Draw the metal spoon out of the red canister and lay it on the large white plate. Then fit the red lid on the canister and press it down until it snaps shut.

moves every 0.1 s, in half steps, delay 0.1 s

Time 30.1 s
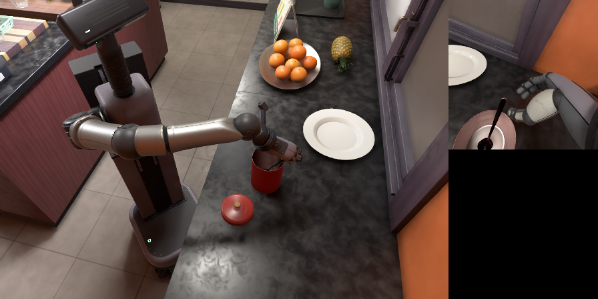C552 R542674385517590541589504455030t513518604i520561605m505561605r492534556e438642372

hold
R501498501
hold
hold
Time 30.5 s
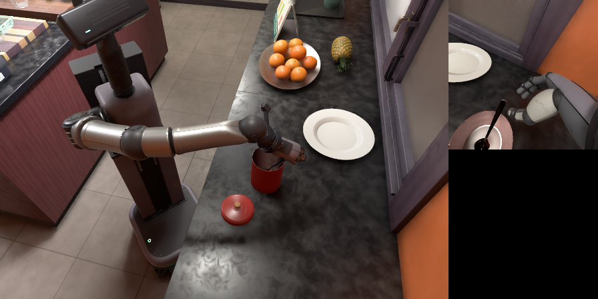C552 R543674385513590541592504461030t513518604i520561605m505561605r492534556e441645374

hold
R506510511497500500500t500501500i500498500m500498500
R511518521496502499500t500506499i500499500m500499500
R511520521t500501500i500499500
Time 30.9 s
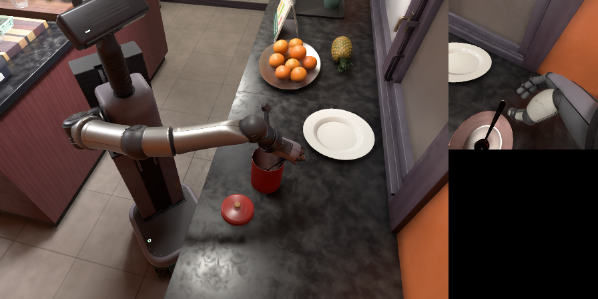C552 R544675386513590541592504461029t513518604i520560605m505560605r492534556e441645374

Rt500505499i500499500m500499500r500500499e507512501
R503508508497500500500t500500501i500498500m500498500r500501500
R501518514497500500500t500502500i500499500m500499500r500500499
R502532521494502500500t500507499i500497500m500497500r500500498
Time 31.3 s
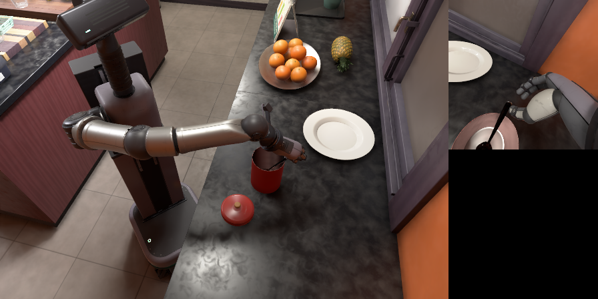C552 R545677388514591539592503460024t513522604i520558605m505558605r492534555e443646375

R498540526t500501500i500501500m501500500r500499500
R492538520t500505499i500498500m500497500
Rt500497501m500499501e492506485
Rt500503500m500498500r500501500
